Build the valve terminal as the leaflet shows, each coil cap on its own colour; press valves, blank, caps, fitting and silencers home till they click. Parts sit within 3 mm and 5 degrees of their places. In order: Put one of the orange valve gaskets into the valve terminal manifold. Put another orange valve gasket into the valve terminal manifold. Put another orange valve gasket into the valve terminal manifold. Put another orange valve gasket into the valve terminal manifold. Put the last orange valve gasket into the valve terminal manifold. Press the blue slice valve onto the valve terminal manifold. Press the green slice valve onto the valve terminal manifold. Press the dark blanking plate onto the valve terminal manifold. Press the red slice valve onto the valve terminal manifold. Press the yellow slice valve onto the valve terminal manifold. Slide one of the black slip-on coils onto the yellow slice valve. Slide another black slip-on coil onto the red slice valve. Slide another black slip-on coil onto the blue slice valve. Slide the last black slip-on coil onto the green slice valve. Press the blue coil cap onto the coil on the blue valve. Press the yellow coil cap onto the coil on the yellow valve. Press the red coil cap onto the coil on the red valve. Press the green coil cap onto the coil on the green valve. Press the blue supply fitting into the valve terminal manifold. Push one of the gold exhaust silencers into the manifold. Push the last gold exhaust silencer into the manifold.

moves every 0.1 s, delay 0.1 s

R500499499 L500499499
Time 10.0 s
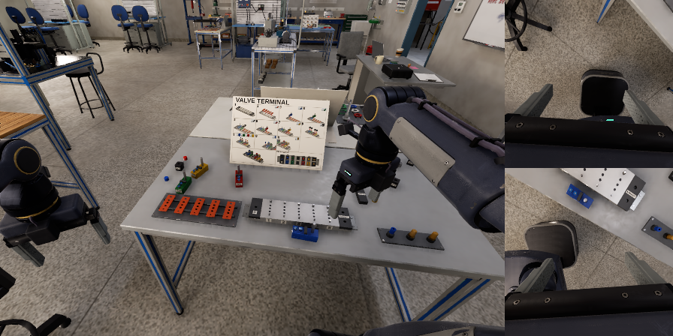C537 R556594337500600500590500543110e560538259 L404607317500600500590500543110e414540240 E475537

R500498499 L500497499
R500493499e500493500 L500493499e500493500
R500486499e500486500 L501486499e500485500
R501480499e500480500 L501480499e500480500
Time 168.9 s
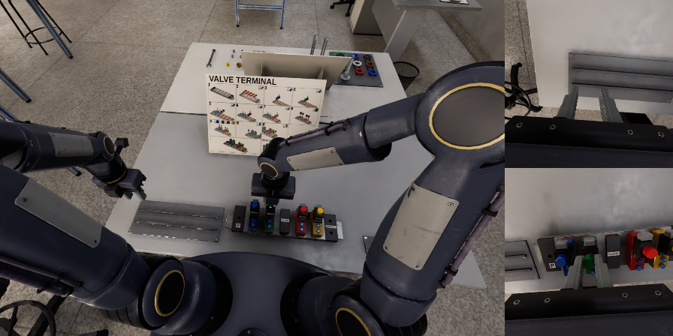C557 R512656320500600499599500489017e557539293 L411653324500600499599500490032e425533277 E506557

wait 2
R502499499
hold
R502500499
hold
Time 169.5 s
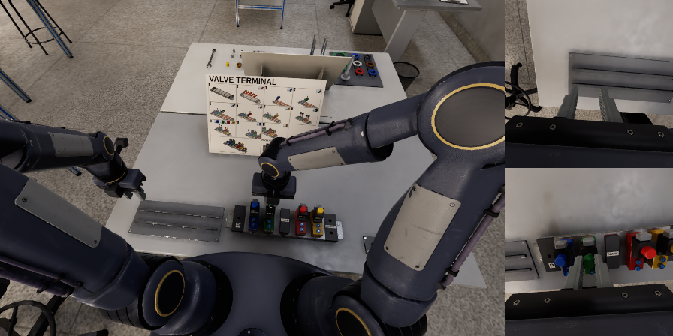C557 R513656320500600499599500489017e557539293 L411653324500600499599500490032e425533277 E506557

hold
R501500497
R501501495
R501503496
R500505498
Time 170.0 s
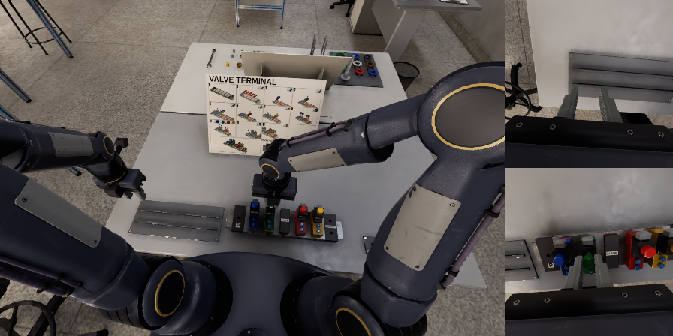C557 R513656320500600499599500489017e557539293 L411653324500600499599500490032e425533277 E506557

R500506499
R501505499
R501505499
R501505499
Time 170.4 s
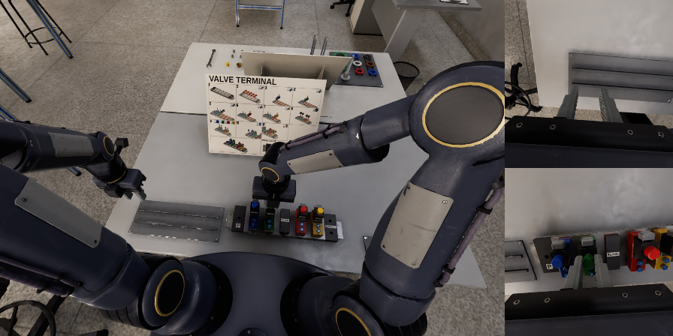C557 R513659319500600499599500489017e556540294 L411653324500600499599500490032e425533277 E506557

R501505499
R501504499
hold
hold
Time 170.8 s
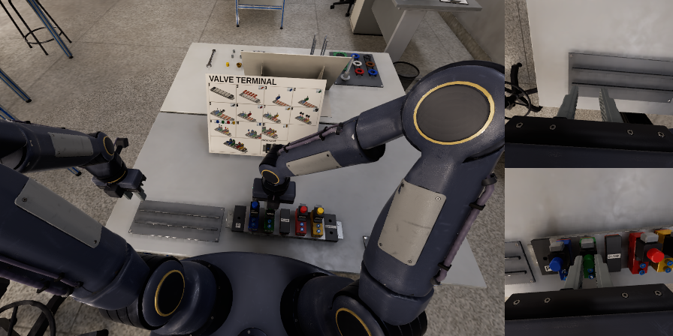C557 R513661319500600499599500489017e555541295 L411653324500600499599500490032e425533277 E506557

R501502499
R501504499e501503505
R501505499
R501506499
hold
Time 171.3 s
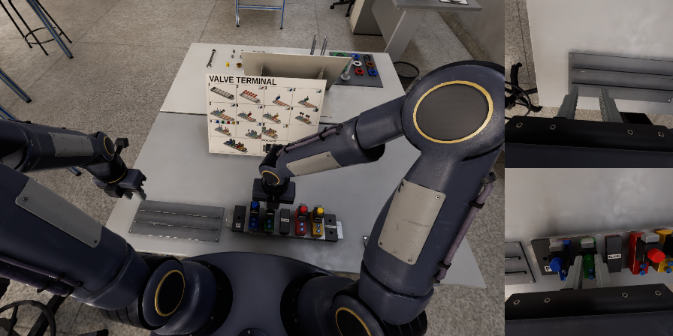C557 R513661320500600500599500489017e555541296 L411653324500600499599500490032e425533277 E506557

hold
R501502499
R501500499
R501499499
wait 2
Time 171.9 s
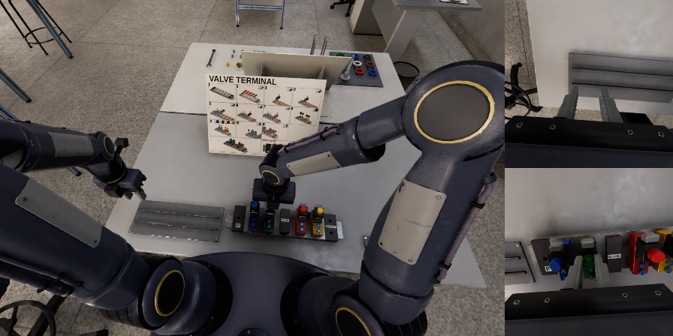C557 R513661319500600499599500489017e556541296 L411653324500600499599500490032e425533277 E506557

R501499499500500500515
hold
hold
hold
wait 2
